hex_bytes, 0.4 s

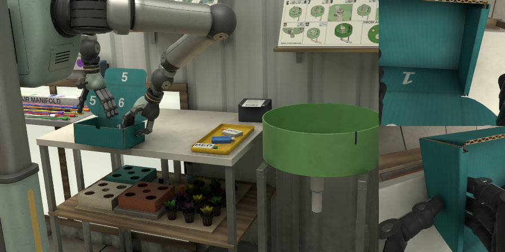R -220 494 1682, -48 84 25, -75 -54 39, 14, tips 0 -7 143, 23 24 147, 0 25 147, -23 25 147. L -373 430 1771, -2 100 1, -89 -2 45, 126, tips 0 76 145, 23 -74 147, 0 -74 147, -23 -74 147. Base. Camera 1371, -2 28 96, 100 6 0

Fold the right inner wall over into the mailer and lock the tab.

7FD7F27FB800800800FFF8007EF80380081080080080080080080080081C5388FA80C8117F8000800800800800800800800800800800800800800800800
